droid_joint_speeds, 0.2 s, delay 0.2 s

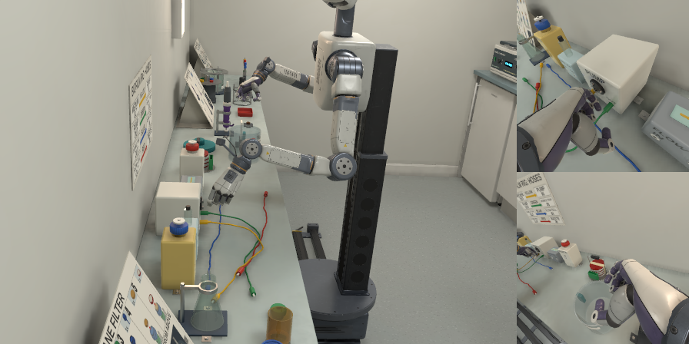R joints -22 45 24 127 90 -67 17, 380 -261 248, -12 70 -71, 98 17 0, 21, tips 17 22 106, 17 72 108, 6 43 74, -10 40 66, -22 39 60. L joints 0 25 8 102 8 -73 70, 518 422 71, 28 -28 -92, -45 -88 13, 21, tips 17 -21 107, 17 -73 107, 7 -43 71, -10 -42 61, -21 -40 56. Torso joints 781. Base. Camera 508 2150 870, -7 -93 -37, -100 6 6

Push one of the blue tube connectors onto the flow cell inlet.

[0.00, 0.00, -0.01, 0.00, 0.00, 0.00, 0.00, 0.78, 0.000, 0.000, 0.000, 0.000, 0.000, 0.000, 0.000, 0.000, 0.000, 0.000, 0.000, 0.000, 0.000, 0.000, 0.000, -0.21, 0.33, -0.15, 0.05, 0.81, 0.54, -0.87, 0.78, 0.000, 0.000, 0.000, 0.000, 0.000, 0.000, 0.000, 0.000, 0.000, 0.000, -0.006, 0.007, 0.000, 0.000, 0.000, 0.000, 0.000, 0.000, 0.00]
